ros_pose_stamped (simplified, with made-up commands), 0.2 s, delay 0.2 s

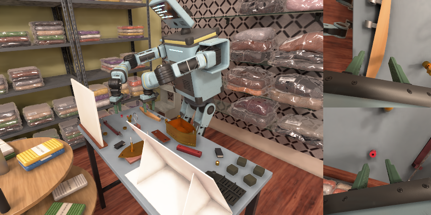R 537 -127 52, 1 -1 -100, 70 71 0, 39. L 333 -28 53, -1 1 -100, 99 14 -1, 58. Base. Camera 816 1106 609, -42 -81 -40, -88 47 -3
right_pose: {position: {x: 0.5367, y: -0.1271, z: 0.0517}, orientation: {x: 0.381, y: 0.925, z: -0.003, w: 0.005}}
right_gripper: {position: 0.0388}
left_pose: {position: {x: 0.3326, y: -0.0281, z: 0.0527}, orientation: {x: -0.656, y: -0.754, z: 0.000, w: 0.007}}
left_gripper: {position: 0.0579}
base: {forward: 0.0000, left: 0.0000, turn_left: 0.000}

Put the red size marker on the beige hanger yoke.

right_pose: {position: {x: 0.5260, y: -0.1235, z: 0.0542}, orientation: {x: 0.247, y: 0.969, z: -0.003, w: 0.006}}
